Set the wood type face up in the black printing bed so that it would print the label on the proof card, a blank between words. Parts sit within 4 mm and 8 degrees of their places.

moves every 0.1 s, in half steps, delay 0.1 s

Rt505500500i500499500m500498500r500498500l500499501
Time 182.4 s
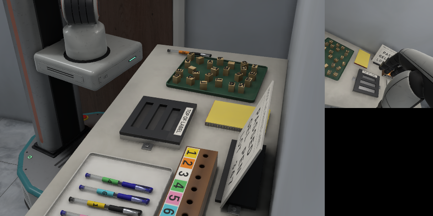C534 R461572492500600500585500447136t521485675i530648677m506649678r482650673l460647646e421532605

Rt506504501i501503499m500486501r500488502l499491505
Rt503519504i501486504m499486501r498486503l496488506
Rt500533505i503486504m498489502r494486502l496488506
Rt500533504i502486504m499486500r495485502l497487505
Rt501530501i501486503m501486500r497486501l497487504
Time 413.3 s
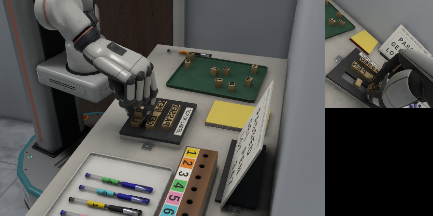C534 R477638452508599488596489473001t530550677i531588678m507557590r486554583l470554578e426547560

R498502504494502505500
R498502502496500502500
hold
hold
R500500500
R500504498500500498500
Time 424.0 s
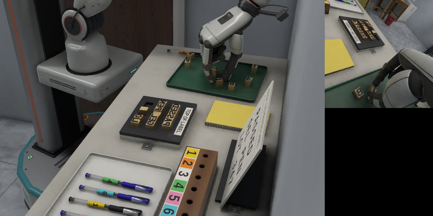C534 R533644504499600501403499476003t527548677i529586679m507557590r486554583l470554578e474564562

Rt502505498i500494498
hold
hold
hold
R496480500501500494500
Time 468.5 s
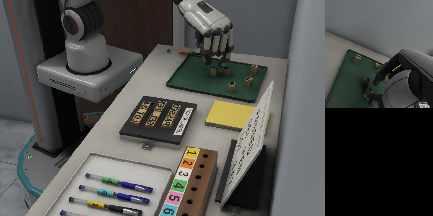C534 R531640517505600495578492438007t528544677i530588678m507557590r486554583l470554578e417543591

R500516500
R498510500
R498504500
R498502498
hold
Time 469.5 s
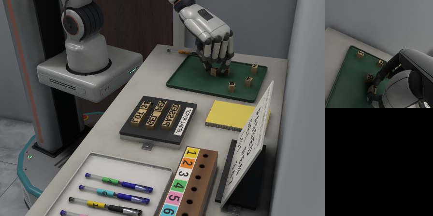C534 R531644517505600494578492438007t528544677i530588678m507557590r486554583l470554578e419543590

Rt500503500i500497500
Rt500502500
Rt500503500i500497500
Rt500504500i500496500
Ri500495499
Rt500505499i500494498
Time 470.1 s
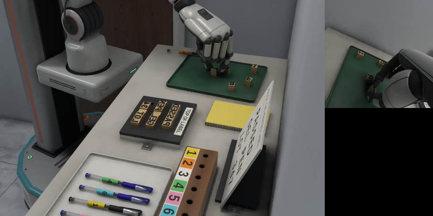C534 R531644517505600494578492438003t529547678i530585679m507557590r486554583l470554578e419543590

Rt502505498
hold
hold
hold
R498482500
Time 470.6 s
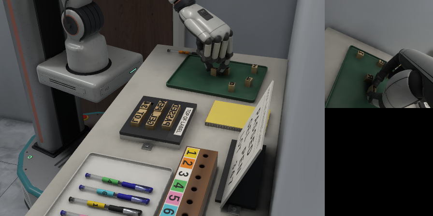C534 R531644517505600494578492438003t530547677i530584678m507557590r486554583l470554578e419543590

R496464498
R489448491
R477444478500498500500
R455448455500496500500
R432464435500494500500
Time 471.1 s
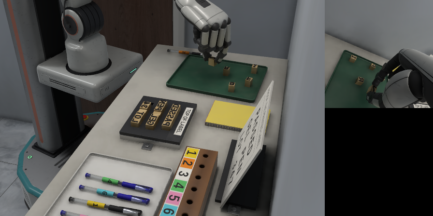C534 R528633514506600494579492439003t530547677i530584678m507557590r486554583l470554578e416543593

R421480425502492500500
R419492423500488502500
R421498423498486502500
R421500423500482502500
R421502423500478502500
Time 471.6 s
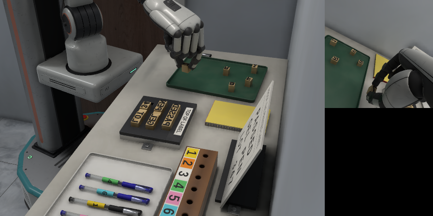C534 R507629493507600495584492447003t530547677i530584678m507557590r486554583l470554578e418543595

R421504425498476502500
R427510430498476502500
R436516437498476502500
R452526453500482504500
R469534471500488504500
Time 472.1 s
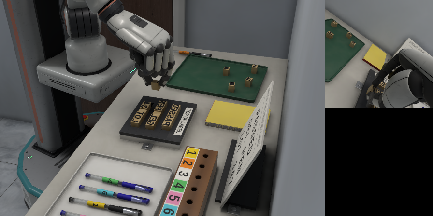C534 R487631474507600496594492467003t530547677i530584678m507557590r486554583l470554578e425543580

R484534486
R496526496
R500514502
hold
R498500502
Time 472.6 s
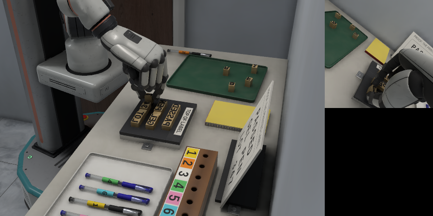C534 R484638471506600497595493471003t530547677i530584678m507557590r486554583l470554578e426544573

hold
hold
R500500496498498500500
R497502494498496500500
R498502496498496500500
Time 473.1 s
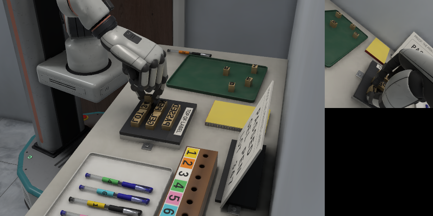C534 R484639470506600496596493472003t530547677i530584678m507557590r486554583l470554578e426544573

R498502500
R500502502
R502504500
R500504502499500494500
R494504503497500488500
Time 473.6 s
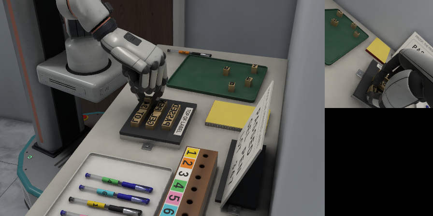C534 R484640470506600496596493473003t530547677i530584678m507557590r486554583l470554578e426544572

R494502503497500490500
hold
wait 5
R500498502
hold
hold
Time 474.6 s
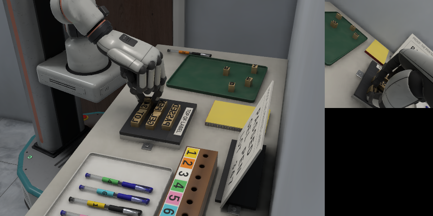C534 R484640470512599494595487473003t530547677i530584678m507557590r486554583l470554578e425544573

hold
Rt502491500i500503500
Rt503486499i500505500
Rt504487499i500506500
Rt500497500i500502500
Rt498505500i500499500
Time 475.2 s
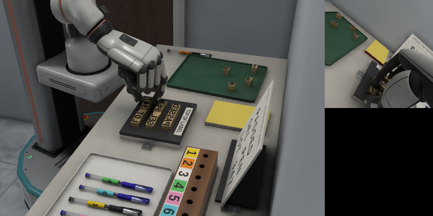C534 R484640470512599494595487473016t533535676i530587678m507557590r486554583l470554578e425544573

Rt497507501i500497501
Rt498505500i500495500
Rt498503500i500499500
hold
Ri499503499
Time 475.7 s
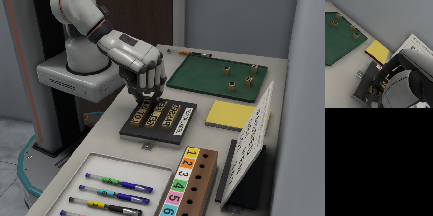C534 R484640470512599494595487473009t530541677i530584678m507557590r486554583l470554578e425544573

Ri499502500
Ri500501500
hold
R500496500
R500490500
R500478502
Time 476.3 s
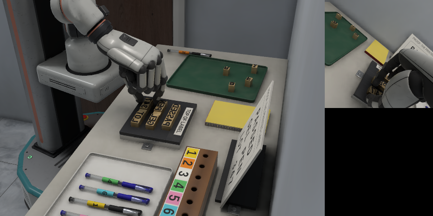C534 R484640470512599494595487473009t529541677i530587678m507557590r486554583l470554578e425544573

R498462502
R498438504
R499418508500500502500
R497402523503502506500
R495398541505502509500
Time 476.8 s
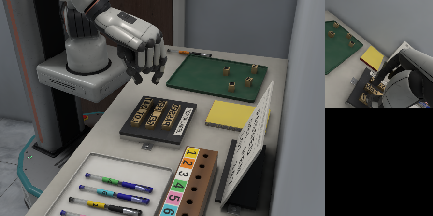C534 R483624471511599494595488473009t529541677i530587678m507557590r486554583l470554578e425543578

R490418568505502509500
R486450588507502511500
R486478592507502509500
R487494580505500507500
R489500566505500506500
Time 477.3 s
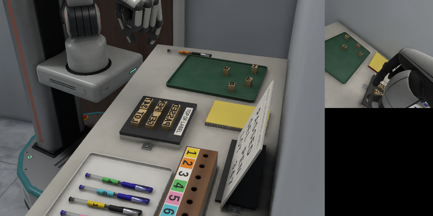C534 R480609492503600498595497470009t529541677i530587678m507557590r486554583l470554578e421543596

R492502549504500504500
R497502527
R499502508
hold
hold
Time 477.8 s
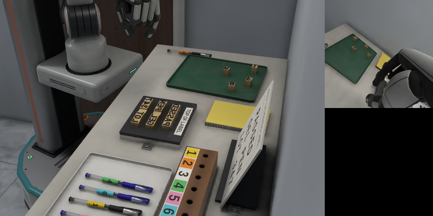C534 R478609500500600499595499470009t529541677i530587678m507557590r486554583l470554578e418545606

hold
hold
Rt492495500i500510500m500499547r500497545l503497536
Rt492489500i500516500m499539584r495546588l496529572
Rt494484500i500517500m498549574r495557578l490555569
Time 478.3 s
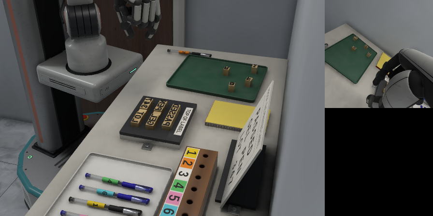C534 R478609500500600500595500470011t525539677i530592678m507551619r487546612l472547600e418545605

Rt498483499i500516500m499547535r497559537l489562536
Rt500483500i500518500m499532507r500530505l496537508
Rt500482500i500519500m500521504r501522501l499527500
Rt501485500i500518500m500519502r500519501l500521497
Rt500482500i500517500m500519501r500519500l499519495
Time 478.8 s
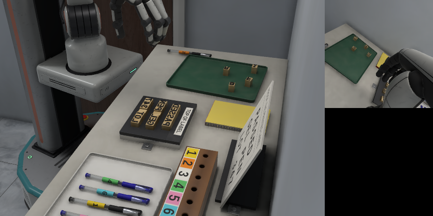C534 R478609500500600500595500470087t521512677i530622678m506618678r482622673l461624656e418545605

Rt500483500i500517500m500520500r500518500l500515494
Rt500486500i500513500m500521499r500516500l500513494
Rt500491500i500508500m500515500r500509500l500510495
Rt500492499m500509500r500507500
Ri500504499m500503500
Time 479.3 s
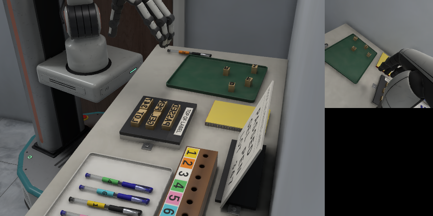C534 R478609500500600500595500470136t521488676i530645678m506648678r482646673l461646646e418545605

Rt500497499
hold
hold
hold
hold
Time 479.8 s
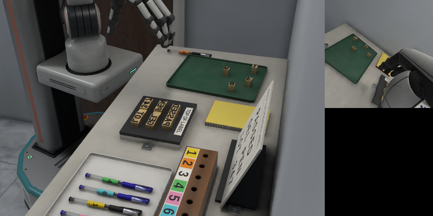C534 R478609500500600500595500470136t521485675i530648677m506649678r482650673l460647646e418545605

hold
hold
hold
hold
hold
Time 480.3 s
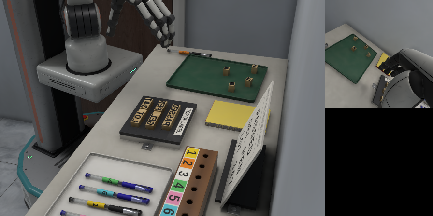C534 R478609500500600500595500470136t521485675i530648677m506649678r482650673l460647646e418545605

done
